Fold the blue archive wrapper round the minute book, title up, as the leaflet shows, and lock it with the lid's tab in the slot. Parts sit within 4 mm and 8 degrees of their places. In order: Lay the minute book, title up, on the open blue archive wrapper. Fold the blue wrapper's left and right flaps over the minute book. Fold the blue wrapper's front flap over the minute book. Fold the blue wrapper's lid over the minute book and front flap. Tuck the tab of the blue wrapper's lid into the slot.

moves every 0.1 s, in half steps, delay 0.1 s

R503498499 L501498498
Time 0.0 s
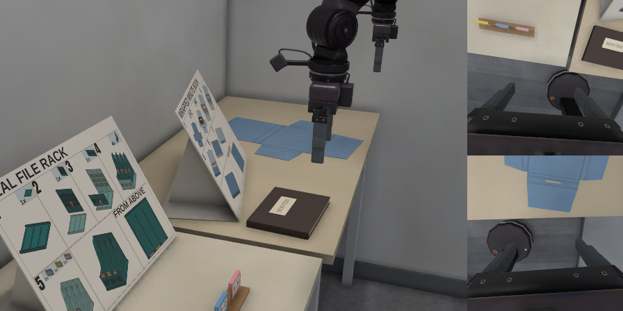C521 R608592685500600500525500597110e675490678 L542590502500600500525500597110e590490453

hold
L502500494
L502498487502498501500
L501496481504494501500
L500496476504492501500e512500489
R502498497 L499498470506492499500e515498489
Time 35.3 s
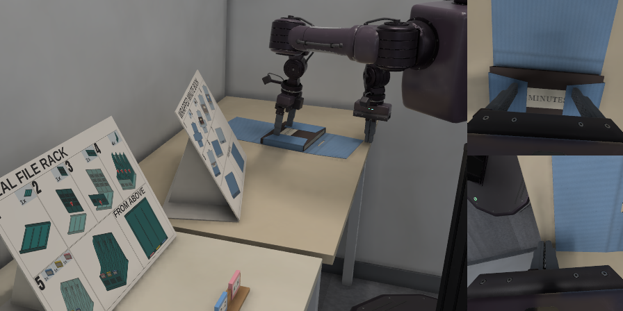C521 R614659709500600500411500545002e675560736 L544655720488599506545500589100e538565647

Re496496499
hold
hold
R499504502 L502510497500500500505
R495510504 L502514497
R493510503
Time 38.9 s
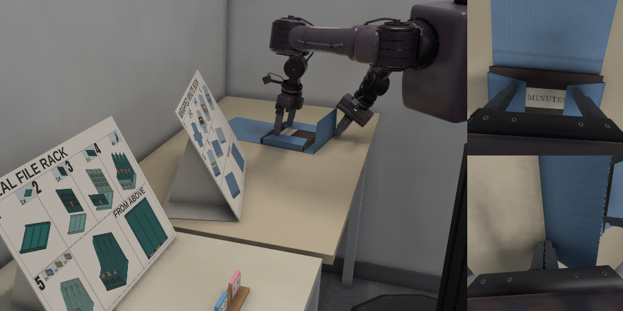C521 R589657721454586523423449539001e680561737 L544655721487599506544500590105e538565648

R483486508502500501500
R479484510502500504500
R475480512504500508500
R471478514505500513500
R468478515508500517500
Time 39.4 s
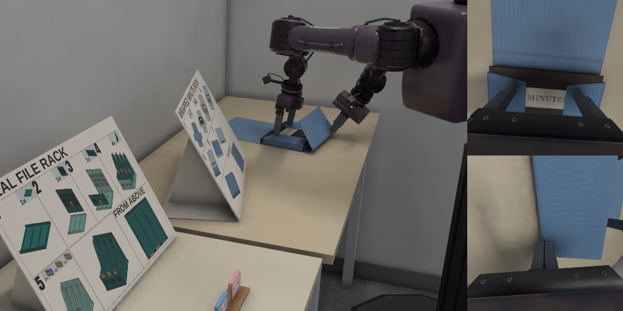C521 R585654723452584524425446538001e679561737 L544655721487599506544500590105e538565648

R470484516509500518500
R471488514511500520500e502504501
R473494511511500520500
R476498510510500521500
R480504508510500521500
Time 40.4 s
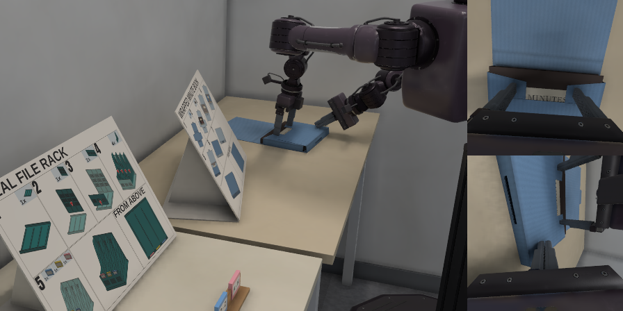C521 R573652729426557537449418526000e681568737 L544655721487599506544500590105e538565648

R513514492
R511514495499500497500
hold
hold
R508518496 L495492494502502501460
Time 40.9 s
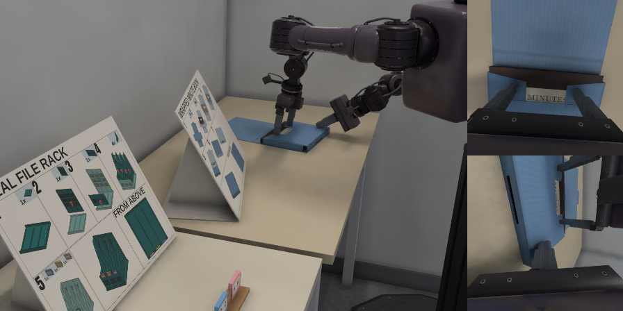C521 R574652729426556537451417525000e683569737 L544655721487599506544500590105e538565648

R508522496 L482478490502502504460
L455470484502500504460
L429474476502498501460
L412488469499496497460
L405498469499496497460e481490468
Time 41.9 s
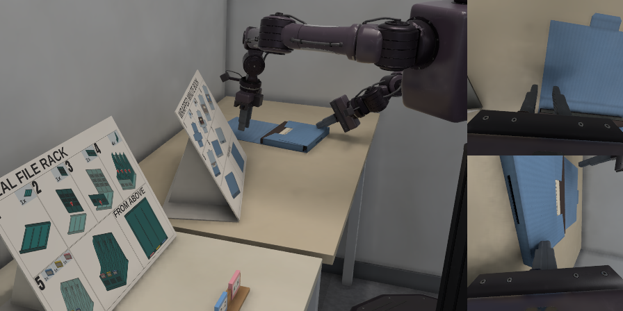C521 R574653729426555538451417525000e683570737 L508653708494600503539500592012e532563640

L476526496e528514536
L495520497
hold
hold
hold
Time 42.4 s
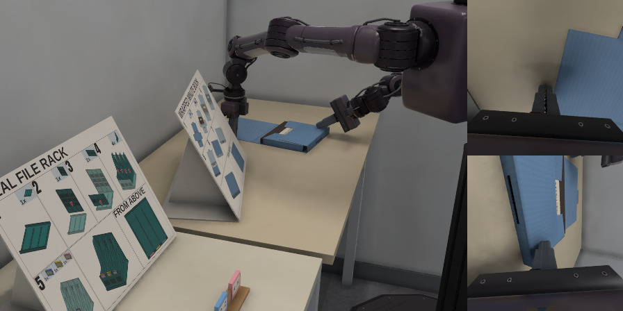C521 R574653729426555538451417525000e683570737 L503658706500600500537500593002e535565644

L503506499
L503510502
L505510503
L507504505501500498500
L505502506
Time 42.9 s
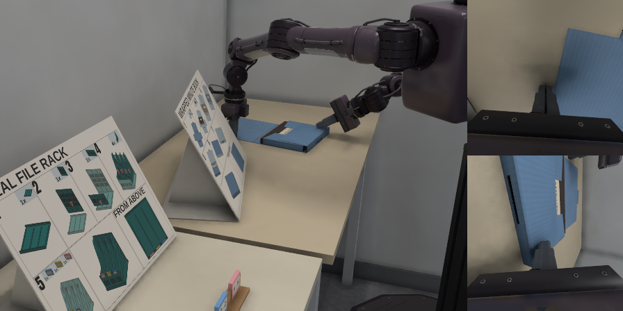C521 R574653729426555538451416525000e683570737 L503660707500600500537500593001e536566645

L507502507500500500500
L507500505
L504500501503500499500
L504498501512504493500
L504494501523508487500
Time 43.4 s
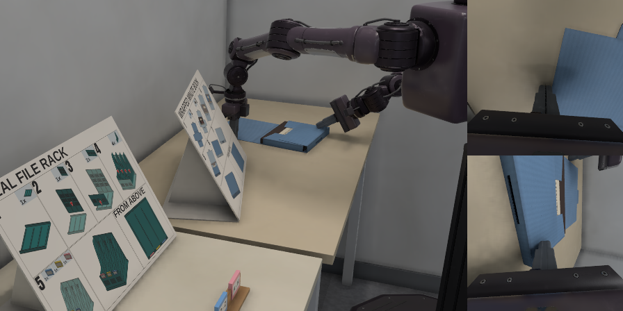C521 R574653729426555538451417525000e683570737 L504660708502600503538496592001e535566643

L505490503535516485500
L505486503538526487500
L505484503537536492500
L506482502536542498500
L509474501530540501500
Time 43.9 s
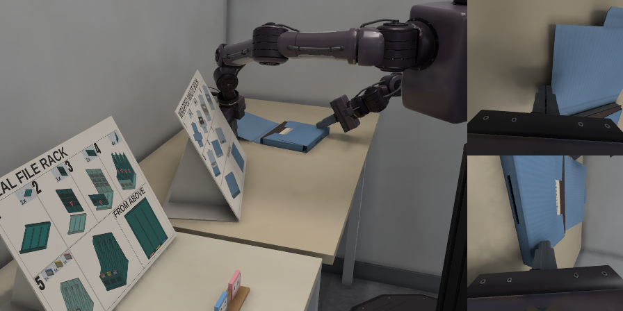C521 R574653729426555538451417525000e683570737 L504657708516593533559464572000e524566621

L513466499525538505500
L519462496522540510500e490480464
L523460494519544515500
L528460490515548520500
L534464489513552523500
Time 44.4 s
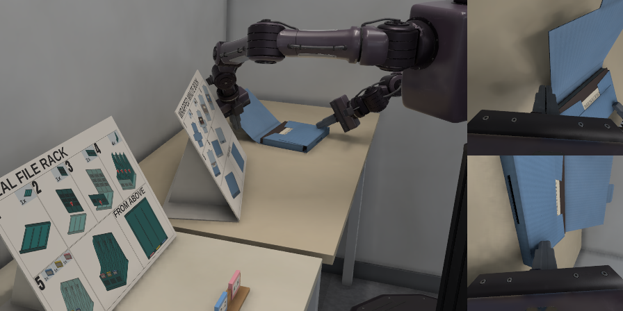C521 R574653729426555538451417525000e683570737 L508647706521587544585462535000e522561610

L540470488514560526500
L542474488516564530500
L536462493514562529500
L527446499511554527500e502466497
L530434501510544521500e503462495
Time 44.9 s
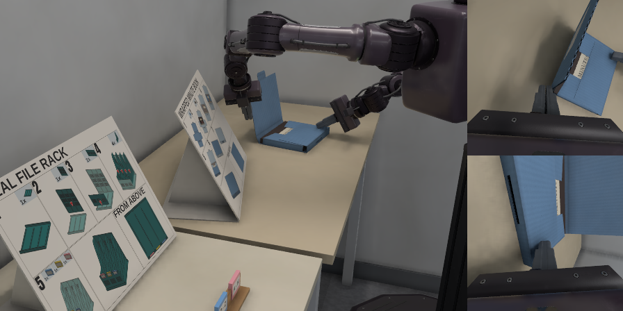C521 R574653729426555538451417525000e683570737 L517636704522587543597486479001e522554604

L540434501508534517500
L546434510501520513500
L549430524495508507500
L556438531491502506500
L554454527488500507500
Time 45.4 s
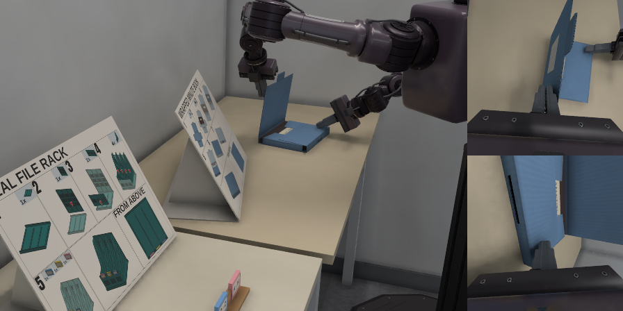C521 R574653729426555538451417525000e683570737 L529618708519590540593497462001e523546606

L532474517
L511492505497500501500
hold
L500500500
L506502499
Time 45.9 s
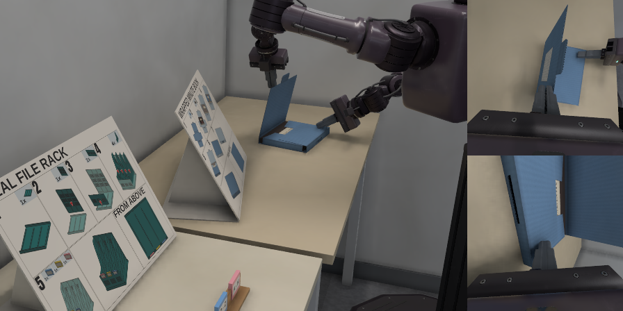C521 R574653729426555538451417525000e683570737 L533615710518591537593497463001e524544610

L527506492
L549512485
L555522480e498504492
L552530477
L545536480
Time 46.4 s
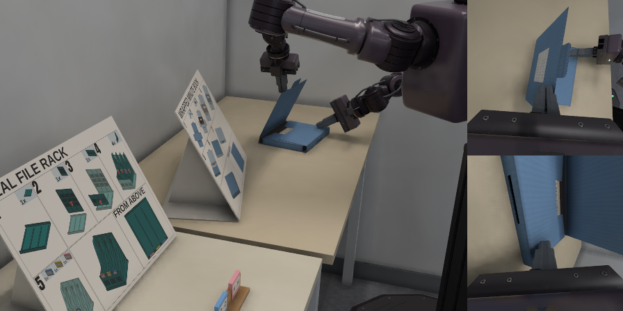C521 R574653729426555538451417525000e683570737 L544620706518591537593497463001e523545607

L540542481
L530550484
L520556489
L505558496
L492556504
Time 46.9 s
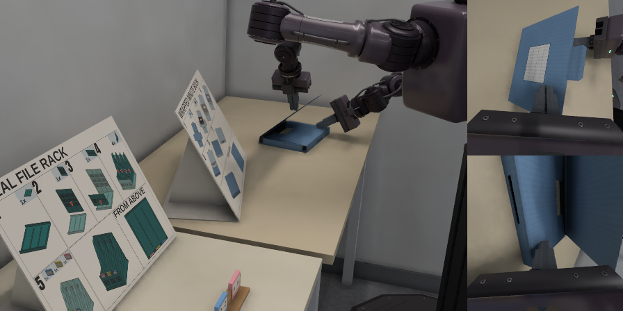C521 R574653729426555538451417525000e683570737 L551634703518591536593497463002e522551607

R502514497 L484548509e500512517
R502506497 L480540511
R502496497 L485528507
R509486494 L493518503
R535482480496498492500 L500510500
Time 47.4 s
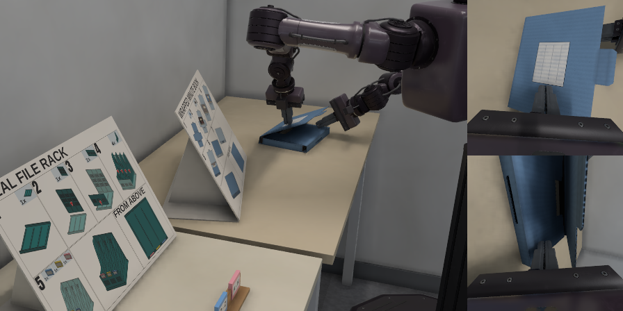C521 R574651729427557537449418526002e684569737 L546644705518591536593496463002e522554610

R560486466492498487500 L508512496
R565490448487500477500e526484501 L512522493
R556492436484500467500e493480503 L515532493
R546506430479498456500e452482499 L511534495
R534520429475500449500e414488495 L507530497
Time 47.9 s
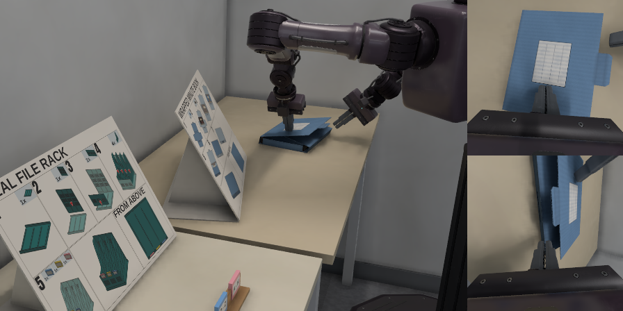C521 R589649714443578527431437534002e686564738 L549650704518591537593497463001e522557611

R511520445476502447500e392490484 L503520499
R490510464478502451500e395490479 L503512499
R491502482485502468500e434492486 L501506498
hold
R504500498
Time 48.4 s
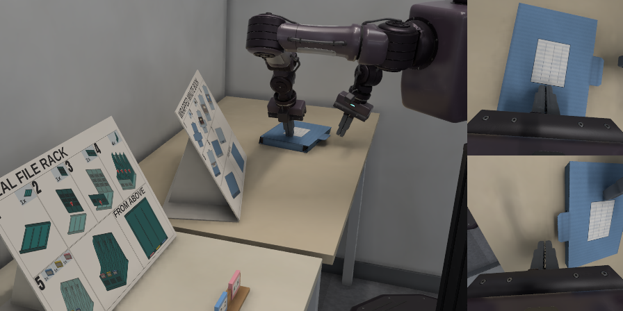C521 R589652706472595514415469543002e667562734 L549653704518591537593497462001e522558612

hold
R500500500500500500540
R494500501498500499540
R488500504497500498540
R479500510498500496540
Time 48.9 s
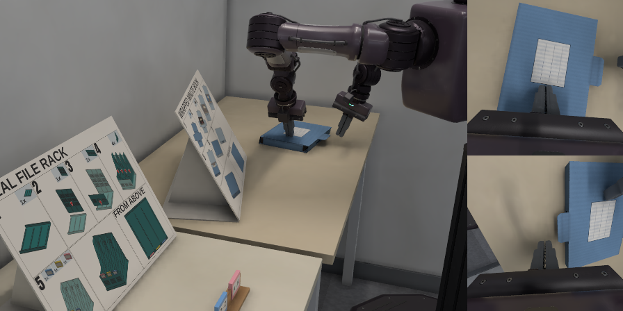C521 R588652706473595513415470543002e666562734 L549653704518591537593497462001e522558612

R469502513497500493540
R465502512497500493540
R465502512497500493540
R465502512496500492537
R467502513496500495500
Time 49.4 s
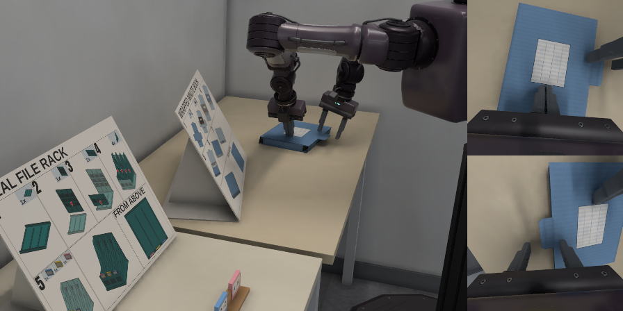C521 R578653709480598510413478544068e656562730 L549653704518591537593497463001e522558612

R476500510 L503506499
R487500508500500500500 L503510499
R491500506 L503512499
R494502505 L501516498498502499500
R494502505 L501520498
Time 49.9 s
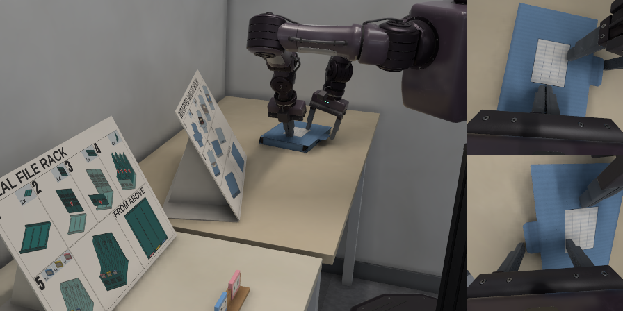C521 R573654711481598509413479544076e653563728 L549653704519591537592497462001e522558612

R492500504 L501522498
R492500504502500504500
R491500506507500512500 L500522500
R491496506514500526500
R494490505518500537500
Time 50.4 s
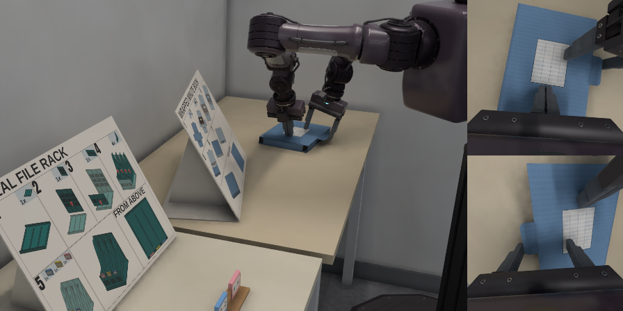C521 R572654712472595514415469542077e655563729 L548653705518591537592497462001e522558612

R495486504519502540500e549502524 L509524494
R495486504517502538500e545504519
R492486504515500532500e534502514 L512524493
R488488507511500522500e519502508
R488488507507500515500 L516524491
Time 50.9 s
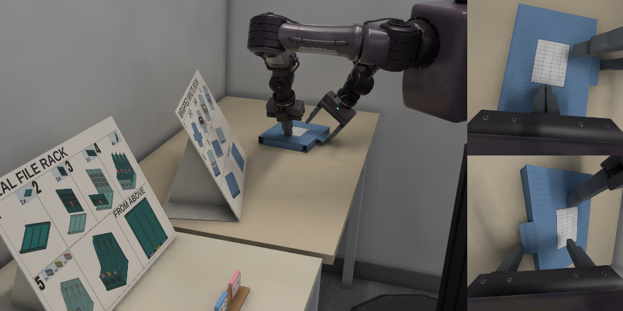C521 R571652713447581527428441536079e665564734 L547653705517591538593498462001e522558612

R488490507503502509500 L518522491
R489490505
R493492503501500506500
L509522494
hold
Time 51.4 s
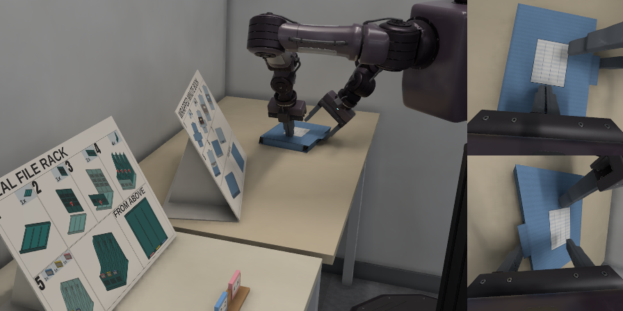C521 R570651713444578528430438535077e666565734 L549653704518591537592498462002e522558612

hold
R502490501509500518500
R504482498517498536500 L505520496498498499500
R507478497517500538500
R507478500516500533500
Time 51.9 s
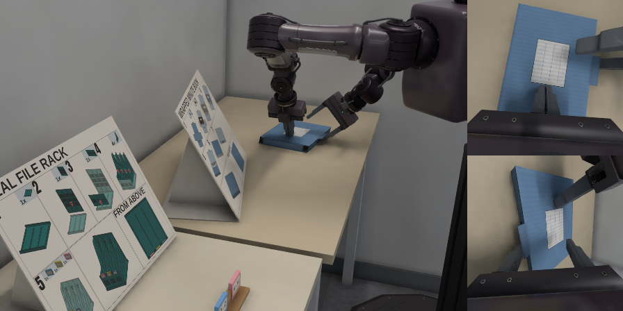C521 R571648713430563535444422528077e671564735 L549653704517591538593498463002e522559611

R506486499511500522500
R503492499505500511500
R501506498494500491500 L502520497
R501518498486500474500 L498520499
R506522499480500462500e504530501 L497520501
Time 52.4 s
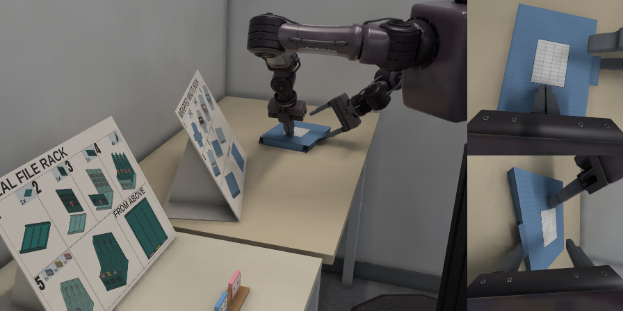C521 R571648712430562535444422527076e672566735 L549653704518591538593497463002e522559612

R507520500477500455500e476512493 L494520501
R506512499477500453500e456498489 L494518501497500501500
R506498499477500455500e450482485
R502486501481502460500 L501514498
R495480504485502468500 L502508497
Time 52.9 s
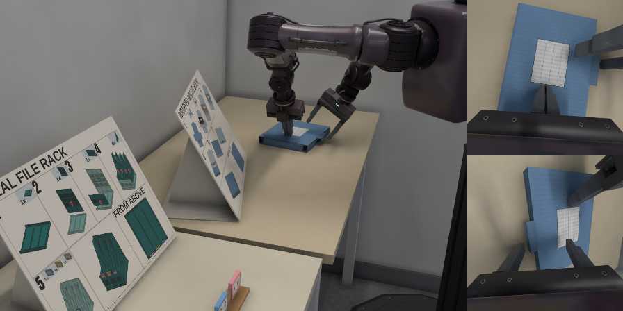C521 R572650713461590520419456540076e662564732 L548653705518591537593497463002e522558612

R492482504489500480500 L505506496
R497490501496500492500
L504504498
R503498499500500500500
R502500501
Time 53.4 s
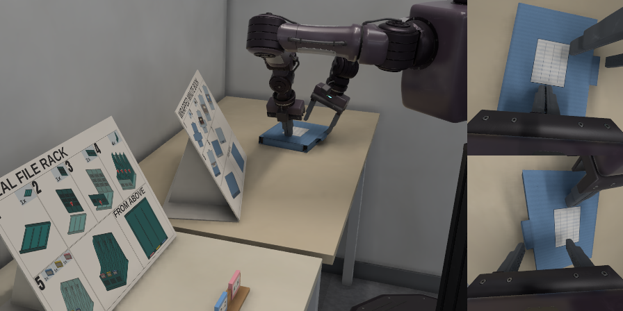C521 R571648713470594515416466542076e658562731 L548653705518591537593497463002e522558612

hold
R499504502498500499500
R493510503498500496500
R492516504498500496500
R496522502499500497500
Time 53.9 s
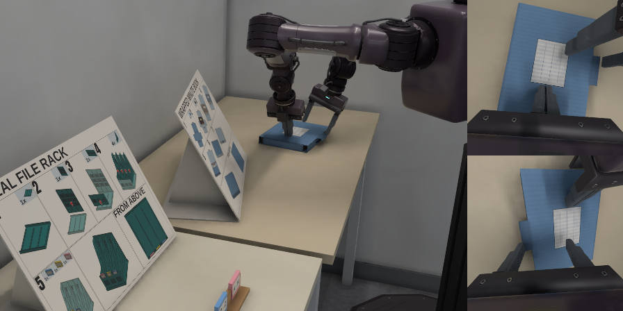C521 R570649714471595514415468542076e656563730 L548653705518591537593497463002e522558612

R499522502
R500516500501500503500
R500512500502500504500
R499510502502500504500 L502502497
R498506503502500504500 L502500497
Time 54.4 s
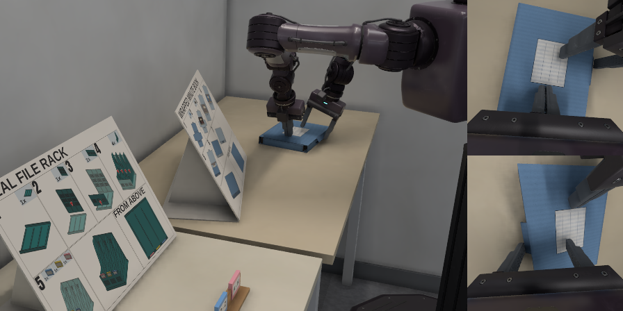C521 R569654714471595515415468542076e655565729 L548653705518591537593497463002e522558612

R499498502 L502498497
R499496502
R498496503 L501498498
R496500502
R496502502 L503502499
